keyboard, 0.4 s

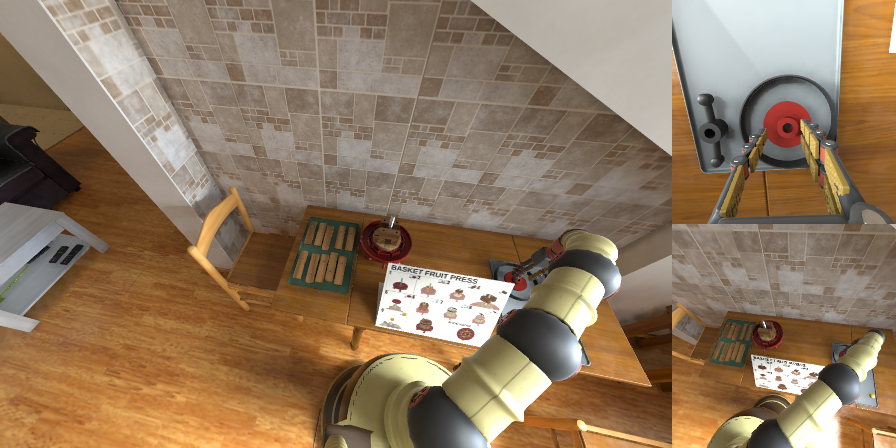R 820 948 445, -1 100 0, -98 -1 20, 54. Base. Camera 1750, 0 79 61, 100 0 0

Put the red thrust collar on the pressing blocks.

> a2
